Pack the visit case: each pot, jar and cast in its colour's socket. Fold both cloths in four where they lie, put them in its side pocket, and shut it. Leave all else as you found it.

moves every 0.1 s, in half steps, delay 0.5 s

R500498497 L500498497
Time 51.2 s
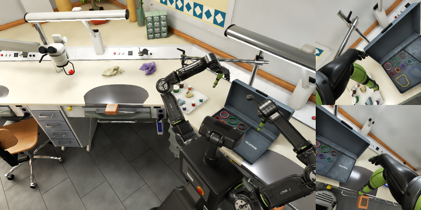C545 R624715418500600500585500553096t515488623i521606624m504606625r487607622l472604602e635690338 L587719507500600500415500448096t515512623i521394624m504394625r487393622l472396602e498702486

hold
Li501500500r500511501l500502501
Li502500500m501500500r500542494l502524507
Li502500500m502500500r502563467l506554496
Lr503550448l507560468
Ll505537455
Ll501510466
Ll500500486
Lr500499495l500499494
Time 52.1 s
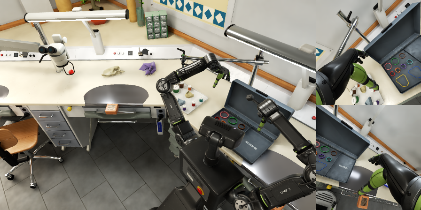C545 R624715418500600500585500553096t515488623i521606624m504606625r487607622l472604602e635690339 L587719507500600500415500448096t515512623i523395624m505394625r488439612l474425609e498702486

L494500497500496500500
L486506501500490500500t500499500i500501500m500501500
L473514503500480500500
L462522506500472500500i500501501
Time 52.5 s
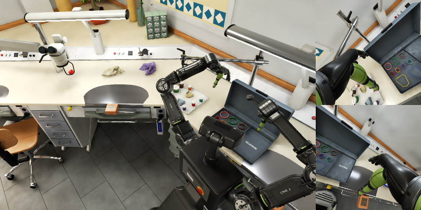C545 R624715418500600500585500553096t515488623i521606624m504606625r487607622l472604602e635690339 L587719507500600500415500448096t515512623i523394624m506394625r490461570l478462563e498702486

L455524508500468500500t500499501m500502500
L454526507500466500500t500498501i501502501m500503500
L454526507501466501500
L455526508501466501500i500502500
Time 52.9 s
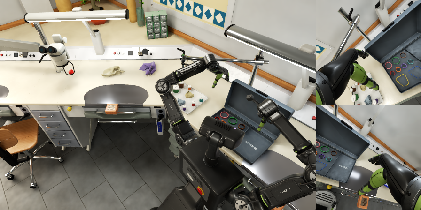C545 R624715418500600500585500553096t515488623i521606624m504606625r487607622l472604602e635690339 L584721508500600500419500441096t515511623i523396624m506394625r490460566l479461560e496704486

L455526508500466500500t500496501i500502501m500502500
L455526508499466501500t500491502i500504501m500505500r500499498l500500498
L455528508500466503500t500497500i500502500m500502500r500500499l500500499
L455528508501466501500t500494501i500504500m500503500r500500499l500500499
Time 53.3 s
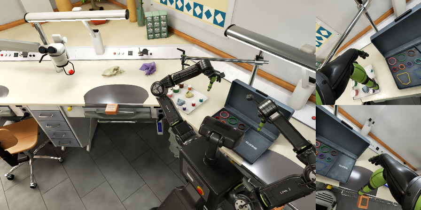C545 R624715418500600500585500553096t515488623i521606624m504606625r487607622l472604602e635690339 L574727510500600500436500423096t515510624i524397625m506397625r490460566l479461560e489709486

L455526508501466501500t500501500i500499500m500501500r500500501l501500501
L455526508499466501500t500502499i500499499
L455526508499466501500i500500499l500500501e481516494
L457526510500466503500t500502499i500499499m500501500e475502483
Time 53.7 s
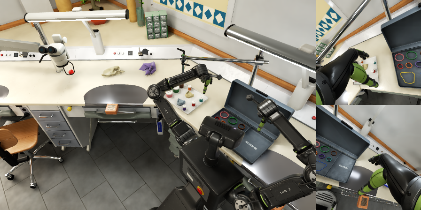C545 R624715418500600500585500553096t515488623i521606624m504606625r487607622l472604602e635690338 L564733513500600500458500409087t515503625i524401626m506401625r490460565l478461559e484715486

L455526508501464501500t500498500i500501500m500503500e475494477
L455526508501466501500t500498500i500502500m500501500e474490472
L455526508500466500500t500496501i500503501m500501500e474482466
L455526508500466500500t500499500i500502500e478474462
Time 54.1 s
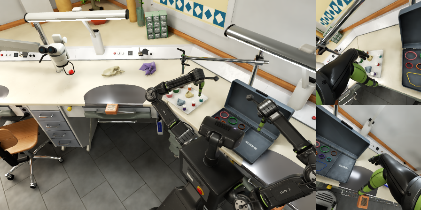C545 R624715418500600500585500553096t515488623i521606624m504606625r487607622l472604602e635690338 L555740515501600500482500402087t515504625i524402625m506402625r490460566l479461560e480721486

L462520506500472503500e484474467
L475514504500480503500e492478476
L487506502500490500500e496486486
L497500500500496500500
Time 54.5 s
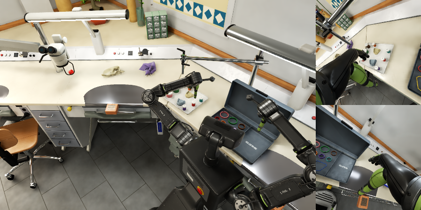C545 R624715418500600500585500553096t515488623i521606624m504606625r487607622l472604602e635690338 L545746517500600500508500400084t515502625i524403625m506403625r490460566l478461560e474719480

L501498499
hold
hold
hold
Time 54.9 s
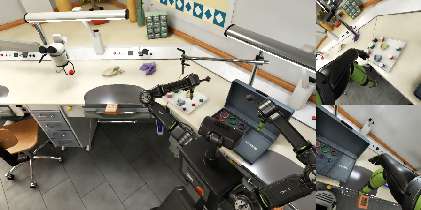C545 R624715418500600500585500553096t515488623i521606624m504606625r487607622l472604602e635690338 L539750519500600500523500403083t515502625i524404625m506404625r490460566l478461560e471714475

hold
L503496497
hold
L503496497
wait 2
B500501500
B497508500
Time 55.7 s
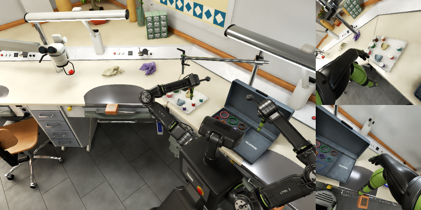C545 R624715418500600500585500553096t515488623i521606624m504606625r487607622l472604602e635690338 L539749519500600500524500403083t515502624i524404625m506404625r490460566l478461560e472714475

B491519500
B486531500
B482542501
L488502505 B479549501
B477552500
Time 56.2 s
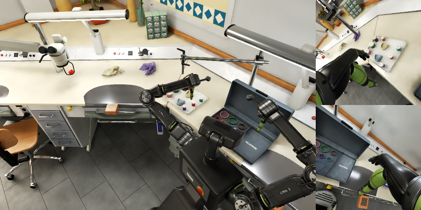C545 R624715418500600500585500553096t515488623i521606624m504606625r487607622l472604602e634690339 L539749519499600500524500403083t515502624i524404625m506404625r490460566l478461560e471714476

B477550500
B480545501
B484538501
B488527500
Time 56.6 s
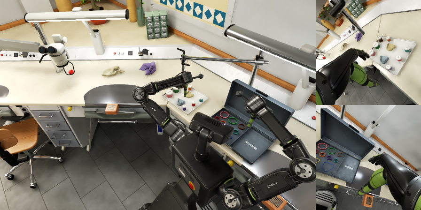C545 R608715429500600500585500553096t515488623i521606624m504606625r487607622l472604602e619690350 L523749530500600500524500403083t515502624i524404625m506404625r490460566l478461560e455714486

B493515500
hold
hold
hold
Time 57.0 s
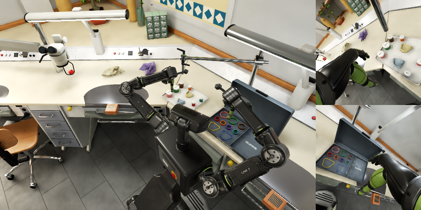C545 R589715442501600500585500553096t515488623i521606624m504606625r487607622l472604602e602690362 L504749542500600500524500403083t515502624i524404625m506404625r490460566l478461560e438713498

hold
hold
hold
hold
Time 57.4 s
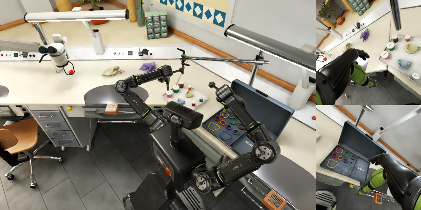C545 R587715443500600500585500553096t515488623i521606624m504606625r487607622l472604602e598690363 L501749543500600500524500403083t515502624i524404625m506404625r490460566l478461560e434713500

hold
hold
hold
R506506487500498500500 L502508507500506500500m500501500
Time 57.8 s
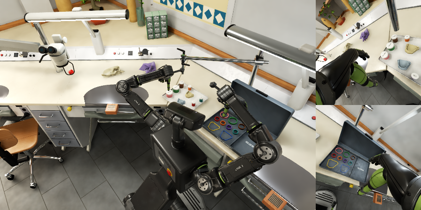C545 R586715444500600499585500553096t515488623i521606624m504606625r487607622l472604602e598690365 L501749544500600500524500403083t515502624i524404625m506404625r490460566l478461560e434714500

R516512474500496500500 L501518517500514500500i500501500
R529522453500494500500 L503532524500522500500t500495500i500503500m500503500r500500499l501500499
R536530438500490500500 L505542531500528500500t500498500i500502500r499500500l501500500
R540532431500490500500 L506546535501532501500t500494501i500504501m500504500l500500499
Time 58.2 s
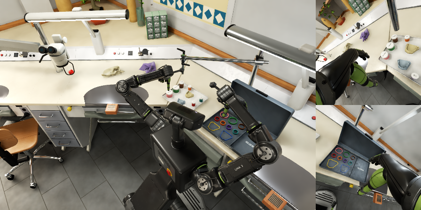C545 R587715444500600500585500553096t515488623i521606624m504606625r487607622l472604602e598690364 L501749544500600500524500403083t515502624i524404625m506404625r490460566l478461560e434714500

R540532434500490500500 L506546538503534500500t499500500i500501500m501500500r500500501l500500501
R539532435500490500500 L505548537501532499500t500496500i500503500m500502500r501500500l500500499
R539532435499490501500e514548424 L504548538500532500500t500500499i500501499m500501500l501500500
R539532433499490501500e507550423 L504546538501532501500t500496500i500502500m500505500r500500499
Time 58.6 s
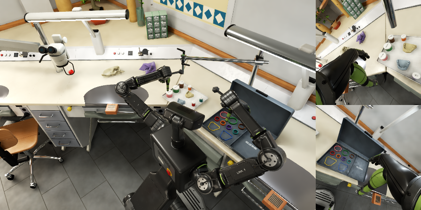C545 R592720435501600500582500557096t515488623i521606624m504606625r487607622l472604602e604696354 L502756549500600499509499400078t515499625i524407625m506406625r490460565l479461559e432720501

R539532433500490500500e503556425 L505546537503532500500t500501500m500501500r499500500l500500501
R539534433500490500500e499560426 L505548537501532499500m500501500
R540534434500490500500e493560430 L505548537500532500500t500501500
R540532434500490500500e486558431 L508544536500524500500
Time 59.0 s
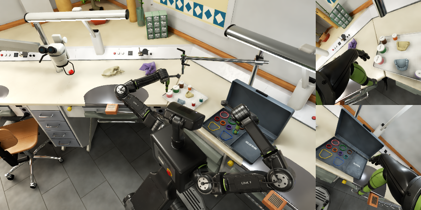C545 R600727421500600500577500563096t515488623i521606624m504606625r487607622l472604602e608706338 L503767557500600499484499401072t515496625i524410625m506408625r490460566l479461559e429725501

R540532434499490501500 L512540535501514499500t500501500
R540534434499490501500 L516538533503508500500t500496500i500503500m500503500l500500499
R539534433500490500500 L516534533501506501500t500501500i500499500m500501500l501500500
R539532433500490500500 L513526525t500495500i500503500m500503500l501500499
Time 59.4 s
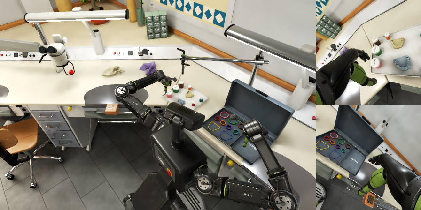C545 R608734407500600500572500569096t515488623i521606624m504606625r487607622l472604602e608719322 L504777566500600499461499408071t515496625i524411625m506410625r490460566l479461560e429728503

R538532437500490500500 L508516515t500501500i500499500m500499500l501500500
R528524450500492500500 L505506507
R517514469
R508506485
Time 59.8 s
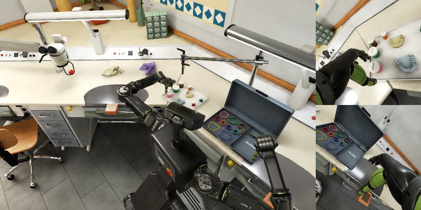C545 R617742393500600500567500575096t515488623i521606624m504606625r487607622l472604602e603732308 L507786573500600500453500412068t515495625i524412625m506412625r490460566l479461559e433732508

hold
hold
hold
hold
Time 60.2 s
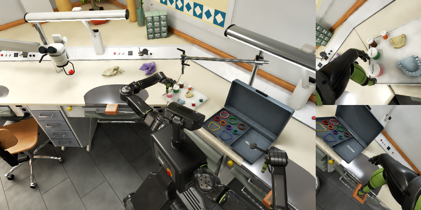C545 R623747383500600500562500578096t515488623i521606624m504606625r487607622l472604602e597740300 L508788576500600500453500412069t515495625i524411625m506411625r490460566l479461559e434734510

hold
R503498500
hold
hold
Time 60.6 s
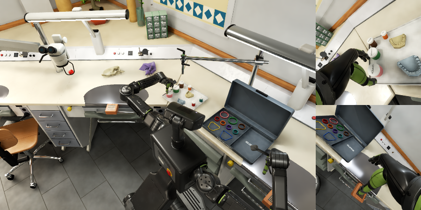C545 R623747382500600500562500578096t515488623i521606624m504606625r487607622l472604602e597740300 L508788576500600500453500412069t515495625i524411625m506411625r490460566l479461559e434733510

hold
L500510500t500499500i500501500m500501500
L501520501t500494500i500503500m500504500r500500499l500500499
L501526501t500498500i500501500m500502500r501500500l500500501
L501526501t500492500i500505500m500505500r500500498l500500498
L501526501t500501500i500501500m500499500r500500501l500500501
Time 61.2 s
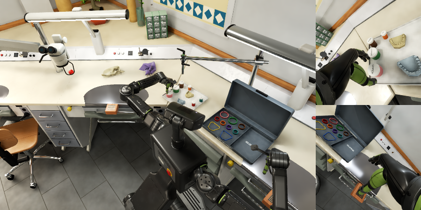C545 R623747382500600500562500578096t515488623i521606624m504606625r487607622l472604602e597740300 L508788576500600500453500412069t515495625i524411625m506411625r490460566l479461559e434733510

L501522501m500499500r500500501
L500514500i500498500
hold
hold
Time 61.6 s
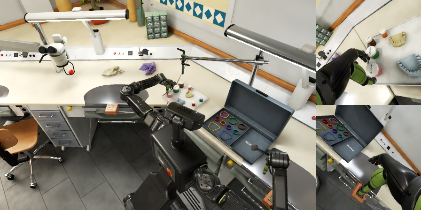C545 R623747382500600500562500578096t515488623i521606624m504606625r487607622l472604602e597740300 L508794576500600500453500412062t515491625i524414625m506414625r490460565l479461559e435734511

Lt500495500i500506500m500506500
Lt500489500i500512500m500512500
Li500512500m500512500
Lt500490500i500510500m500511500
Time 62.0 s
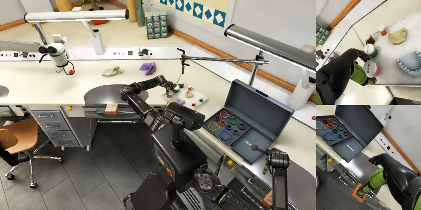C545 R623747383500600500562500578096t515488623i521606624m504606625r487607622l472604602e597740300 L508797576500600500453500412064t515492625i524414626m506414625r490460566l478461560e435734511

Lt500498499i500501499m500501499
Lt501489498i499503499m500504498r500500498l500500498
Lt501481496i499506498m500507497r500500497l501500497
Lt501479497i499509499m500509498r500500497
Lt501479496i499511498m500512497r500500497l501499497
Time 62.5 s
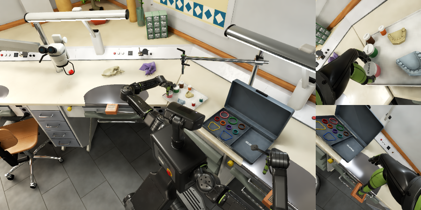C545 R623747382500600500562500578096t515488623i521606624m504606625r487607622l472604602e597740300 L508797576500600500453500412048t515486625i524424626m506423626r490460566l478461560e435734511

Lr500500497
Lr500500497l501500498
Lr500500497l500500498
hold
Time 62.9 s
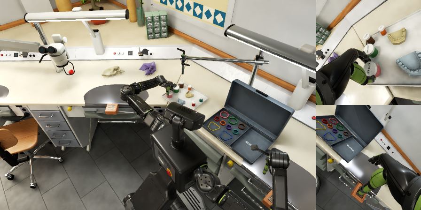C545 R623747382500600500562500578096t515488623i521606624m504606625r487607622l472604602e597740300 L508797576500600500453500412046t516485624i524424625m506423625r490460564l479461558e435734511

Lr500499497l500500498
hold
L501498501l500499498
hold
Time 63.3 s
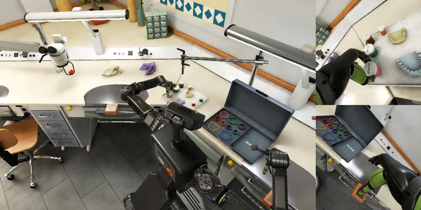C545 R623747382500600500562500578096t515488623i521606624m504606625r487607622l472604602e597740300 L508797576500600500453500412046t516484624i524424625m506423625r490460559l479460554e435734511

Lr499499499
L500498500
Lt500480496r500499499l500499499
hold
L501494499
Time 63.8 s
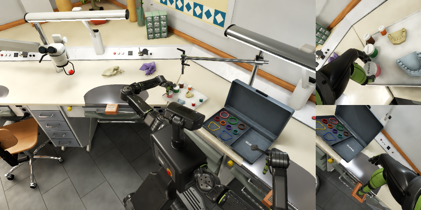C545 R623747383500600500562500578096t515488623i521606624m504606625r487607622l472604602e597740300 L508797576500600500453500412046t516484624i524424625m506423625r490459557l478459551e435734511

L500484497
L498472496
L498460496
L502452483500502500500
L505448461500504500500
L512452441500506500500
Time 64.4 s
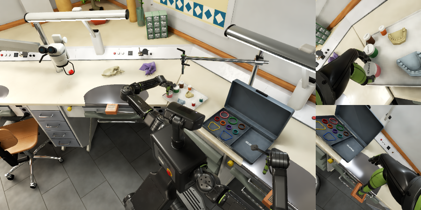C545 R623747383500600500562500578096t515488623i521606624m504606625r487607622l472604602e597740300 L508797576500600500453500412046t515485624i524425625m506423625r490458556l478458551e435734511

L520462429500506500500
L531474426500506500500
L541488427500506500500
L547498427497508500500
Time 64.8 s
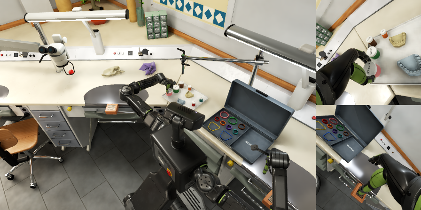C545 R623747383500600500562500578096t515488623i521606624m504606625r487607622l472604602e597740300 L508788574500600500452500412046t515485624i524425625m506423625r490458556l478458551e433732508

L550500426497508500500t502479496r499499500
L548498425500506500500e512518519
L548498425500506500500
L550498426499508499500
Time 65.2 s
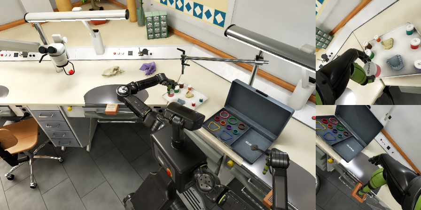C545 R623747382500600500562500578096t515488623i521606624m504606625r487607622l472604602e597740300 L513781559500600501448501414046t515485624i524425625m506423625r490458556l478458551e431729505

L551498431497508500500
L559498437499508501500
L571500448499508501500
L577502456499508501500
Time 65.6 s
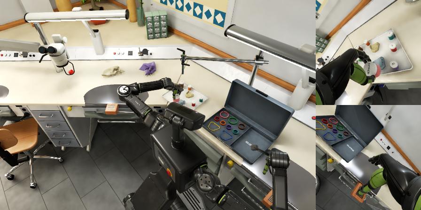C545 R623747382500600500562500578096t515488623i521606624m504606625r487607622l472604602e597740300 L523781543500600501444501417046t515485624i524425625m506423625r490457556l478458551e434732509

L578502457499508499500e621600554
L578500457500508500500e627576538
L578498455500508500500
L578498455500508500500
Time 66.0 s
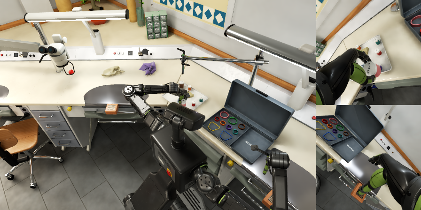C545 R623747382500600500562500578096t515488623i521606624m504606625r487607622l472604602e597740300 L534781528500600500439500421046t515485624i524425625m506423625r490457556l478458551e446744521

L577500456500508500500e605516508
L576500457500508500500e590488505
L574500459500508500500e582476501
L571502472500508500500e569480498
